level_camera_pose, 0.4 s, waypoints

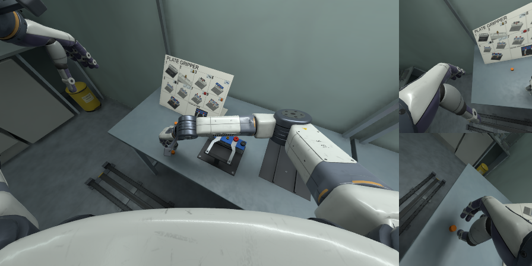R -137 556 316, 0 100 1, -87 0 49, 27, tips 15 26 124, 24 68 125, 6 68 125, -10 41 66, -21 39 60. L -331 214 354, 0 100 0, -1 0 -100, 96, tips 15 12 123, 21 -106 124, 4 -106 125, -13 -107 122, -28 -104 102. Camera 627, 0 82 58, 100 0 0
R466639329500600501413500549027t500500500i500500500m500500500r500500500l500500500 L417554339500600500499500400096t500500500i500500500m500500500r500500500l500500500

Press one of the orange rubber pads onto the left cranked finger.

R466653329500600500412499547027i500501500r500500499l500500499
